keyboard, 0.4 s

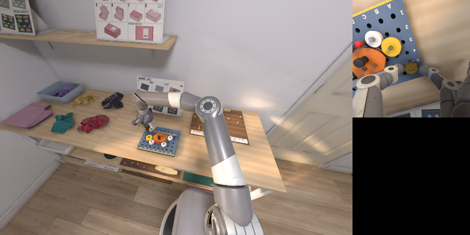R -213 687 549, -3 100 2, -83 -4 56, 35, tips 0 -30 176, 30 124 157, 0 28 178, -30 116 165. Base. Camera 759, 0 72 69, 100 0 0

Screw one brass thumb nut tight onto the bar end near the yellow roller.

> q40 ring 0 2 -1
